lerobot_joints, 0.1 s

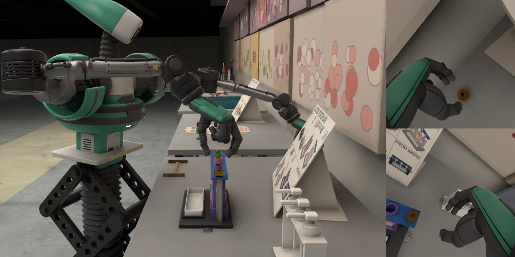R joints 127 70 -117 112 81 -57 34, 518 -261 1066, 0 0 -100, 98 21 0, 38, tips 15 20 125, 24 74 125, 7 74 126, -10 40 66, -22 40 59. L joints 88 64 -97 74 77 -42 22, 610 445 913, 0 1 -100, -100 -10 0, 44, tips 15 -17 124, 24 -77 125, 7 -76 125, -10 -41 66, -21 -39 60. Torso joints 284. Base. Camera 880 -1198 1297, -41 90 -17, 91 41 -1
{"right_j1.pos": 126.6, "right_j2.pos": 69.7, "right_j3.pos": -116.7, "right_j4.pos": 112.2, "right_j5.pos": 81.4, "right_j6.pos": -57.1, "right_j7.pos": 33.8, "right_grip.pos": 40, "right_thumb_x.pos": 14.8, "right_thumb_y.pos": 20.4, "right_thumb_z.pos": 124.5, "right_index_x.pos": 24.1, "right_index_y.pos": 73.5, "right_index_z.pos": 125.1, "right_middle_x.pos": 6.5, "right_middle_y.pos": 73.6, "right_middle_z.pos": 125.5, "right_ring_x.pos": -9.9, "right_ring_y.pos": 40.0, "right_ring_z.pos": 65.9, "right_little_x.pos": -21.6, "right_little_y.pos": 39.5, "right_little_z.pos": 59.0, "left_j1.pos": 88.3, "left_j2.pos": 64.3, "left_j3.pos": -97.2, "left_j4.pos": 73.7, "left_j5.pos": 76.9, "left_j6.pos": -41.8, "left_j7.pos": 22.5, "left_grip.pos": 46, "left_thumb_x.pos": 14.7, "left_thumb_y.pos": -17.4, "left_thumb_z.pos": 124.3, "left_index_x.pos": 23.7, "left_index_y.pos": -76.6, "left_index_z.pos": 125.2, "left_middle_x.pos": 6.6, "left_middle_y.pos": -76.5, "left_middle_z.pos": 125.0, "left_ring_x.pos": -9.8, "left_ring_y.pos": -40.5, "left_ring_z.pos": 66.3, "left_little_x.pos": -21.4, "left_little_y.pos": -39.1, "left_little_z.pos": 59.8, "t1.pos": 283.9, "forward.pos": 0.0, "left.pos": 0.0, "turn_left.pos": 0.0}

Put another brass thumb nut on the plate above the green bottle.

{"right_j1.pos": 126.6, "right_j2.pos": 69.6, "right_j3.pos": -116.7, "right_j4.pos": 112.2, "right_j5.pos": 81.4, "right_j6.pos": -57.2, "right_j7.pos": 34.0, "right_grip.pos": 40, "right_thumb_x.pos": 15.0, "right_thumb_y.pos": 20.5, "right_thumb_z.pos": 124.6, "right_index_x.pos": 24.1, "right_index_y.pos": 73.6, "right_index_z.pos": 125.1, "right_middle_x.pos": 6.5, "right_middle_y.pos": 73.7, "right_middle_z.pos": 125.5, "right_ring_x.pos": -9.9, "right_ring_y.pos": 39.9, "right_ring_z.pos": 65.9, "right_little_x.pos": -21.7, "right_little_y.pos": 39.7, "right_little_z.pos": 59.0, "left_j1.pos": 87.8, "left_j2.pos": 64.0, "left_j3.pos": -97.3, "left_j4.pos": 73.2, "left_j5.pos": 76.9, "left_j6.pos": -41.2, "left_j7.pos": 22.5, "left_grip.pos": 46, "left_thumb_x.pos": 15.1, "left_thumb_y.pos": -17.9, "left_thumb_z.pos": 124.2, "left_index_x.pos": 23.7, "left_index_y.pos": -76.8, "left_index_z.pos": 125.4, "left_middle_x.pos": 6.6, "left_middle_y.pos": -76.9, "left_middle_z.pos": 125.2, "left_ring_x.pos": -10.6, "left_ring_y.pos": -40.3, "left_ring_z.pos": 65.8, "left_little_x.pos": -21.1, "left_little_y.pos": -39.8, "left_little_z.pos": 59.3, "t1.pos": 283.9, "forward.pos": -0.3, "left.pos": 0.0, "turn_left.pos": 0.0}
